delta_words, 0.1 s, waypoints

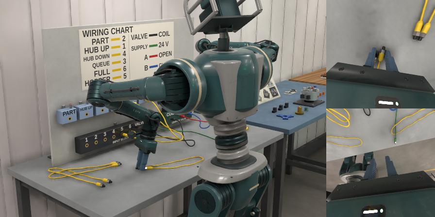R 218 446 1959, 19 96 -18, 67 0 74, 28. L -98 707 1714, -22 97 -12, -44 1 90, 26. Base. Camera 723, 0 26 97, 100 1 0

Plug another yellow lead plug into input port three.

R right 0 tipaway 0 L right 5 away 2 tipaway 0 B500500500
